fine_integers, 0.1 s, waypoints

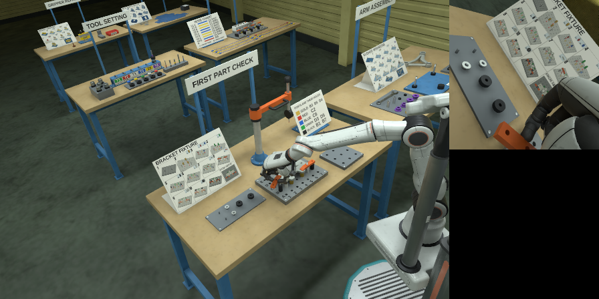R 446 518 126, 14 -7 -99, 67 75 5, 6, tips 25 45 155, 26 83 157, 9 64 89, -14 61 80, -31 59 72. Base. Camera -709 918 1211, 81 -13 -57, -25 -96 -14
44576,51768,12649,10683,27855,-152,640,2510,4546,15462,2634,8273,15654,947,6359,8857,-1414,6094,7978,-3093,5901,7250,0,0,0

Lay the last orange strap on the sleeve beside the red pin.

47187,47889,11923,13679,26335,-598,0,2691,6030,14821,2763,6888,14968,947,6361,8848,-1434,6134,7950,-3025,5862,7292,8,58,-1
